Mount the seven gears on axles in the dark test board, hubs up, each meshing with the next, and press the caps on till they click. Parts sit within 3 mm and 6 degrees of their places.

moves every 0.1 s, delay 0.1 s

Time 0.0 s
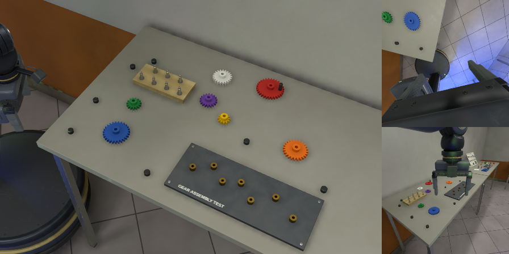C551 R390728446499600501505501400110e336652509

hold
B499498501
B497493504
B494486507
B491479511
B488472515
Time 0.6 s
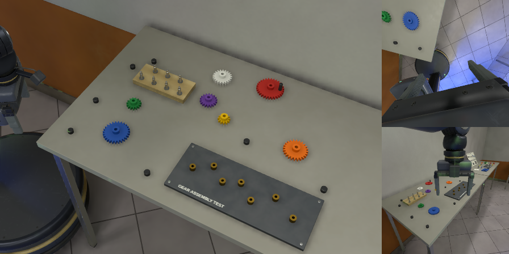C551 R389728441499600500508500400110e334652503

B486466518
B483459522
B481455524
B479450527
B478445529
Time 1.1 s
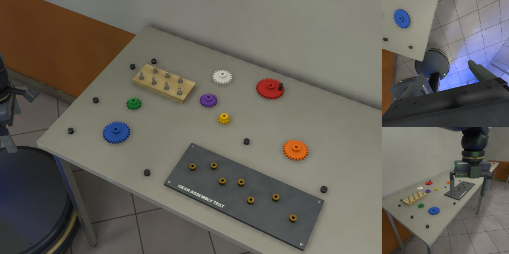C551 R388728426499600500516500401110e328652482

B477441532
R500500499 B475438533
B474436534
B473434535
B474434535
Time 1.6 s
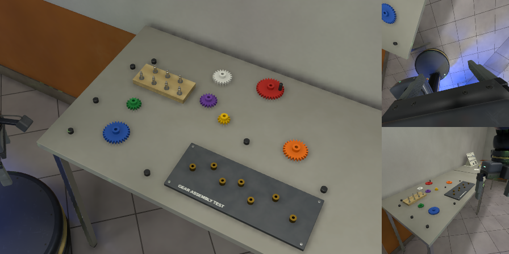C551 R389728402499600500528501404110e322652450

B473433536
B474435535
B474436534
B475438533
B477442531
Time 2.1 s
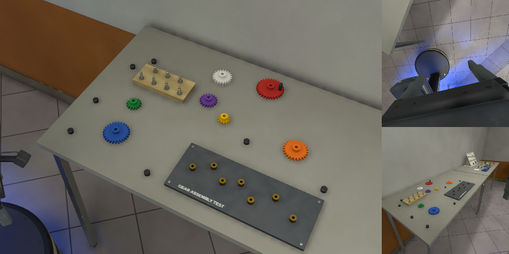C551 R393728377499600500541501409110e320652416

B478446529
B480451526
B481455524
B484462520
B487468517
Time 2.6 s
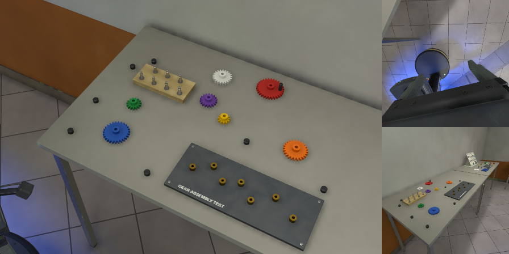C551 R398728358499600500550501413110e322652391

B489475514
B492481511
B495488507
B498494503
B502496502
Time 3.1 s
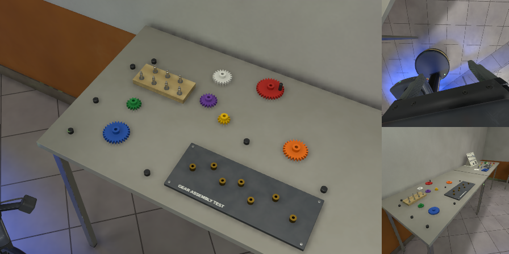C551 R400728353499600500552501415110e323652382

B507493504
B512487509
B517481513
B522476516
B527471519
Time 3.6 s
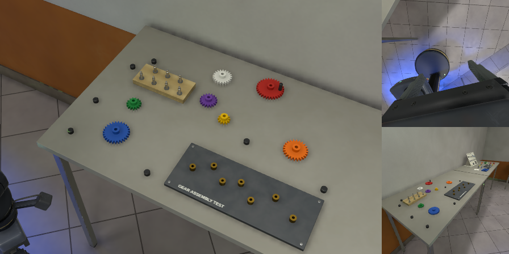C551 R414728355499600500556501417110e334652381

B532467523
B536463526
B539458529
B542455531
B545453533
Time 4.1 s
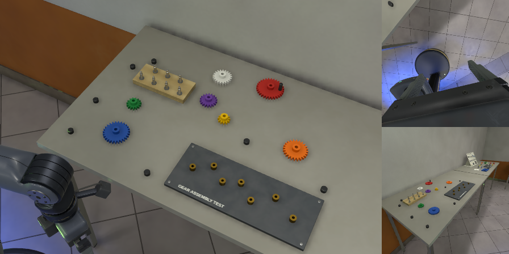C551 R446728360499600500564501424110e362652378

B546452533
B549449535
B550448536
B549449536
B549448536
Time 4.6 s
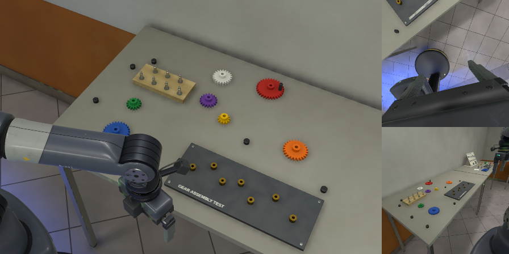C551 R485728373499600500574501433110e399652379

B548450534
B547451534
B545454532
B542456530
B538460528
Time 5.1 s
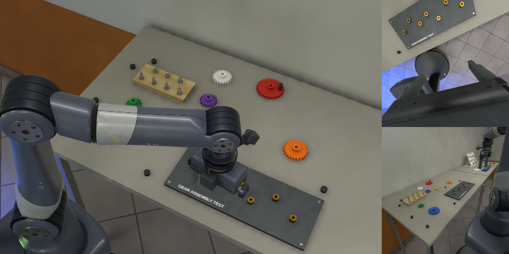C551 R516728387499600500581501441110e433652384

B534464525
B529468522
B525472519
B521477516
B517483512
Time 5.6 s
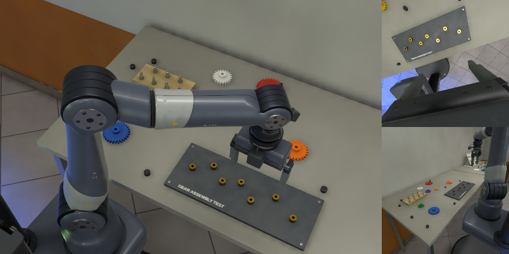C551 R537728398499600500586501448110e455652389

B511489508
B505494504
hold
hold
hold
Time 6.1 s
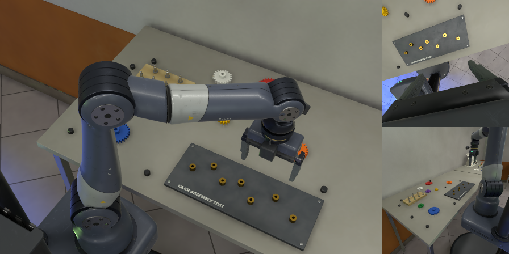C551 R540728401499600500586501450110e459652390

hold
hold
B503503501
B511509502
B516514502
B514512502
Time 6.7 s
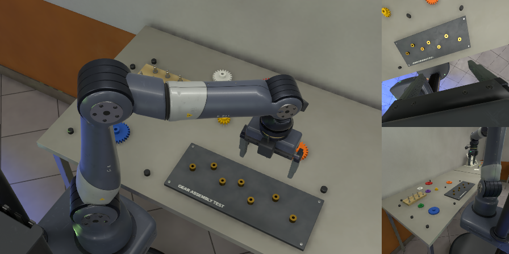C551 R539728408499600500587501450110e458652396

hold
hold
hold
hold
hold
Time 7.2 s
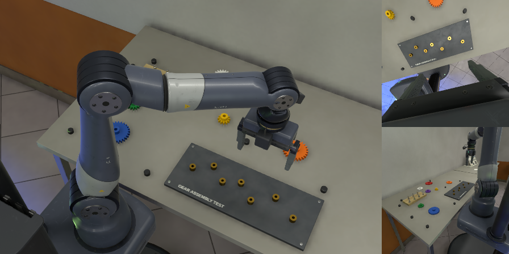C551 R539728409499600500587501450110e457652398

R497501505500500500460
R494502511500500500460
R490504519500500500460
R486506527
R482508537
R478510544501500500460
